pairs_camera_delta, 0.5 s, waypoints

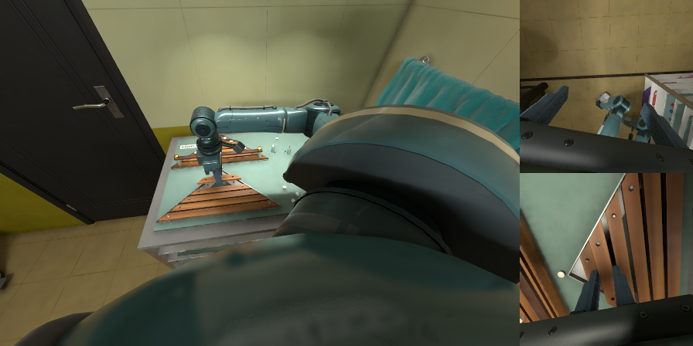R -140 12 590, 0 67 74, 15 74 -66, 20. L -486 360 35, -1 66 75, 13 -74 66, 110. Base. Head -51 48. Camera 503, 0 -67 -75

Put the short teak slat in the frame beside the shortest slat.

R: position x=+0 y=+2 z=+2 rotation rx=+0.0 ry=-0.2 rz=+0.0 grip=-20 | base forward=+0 left=+0 turn_left=+0.0
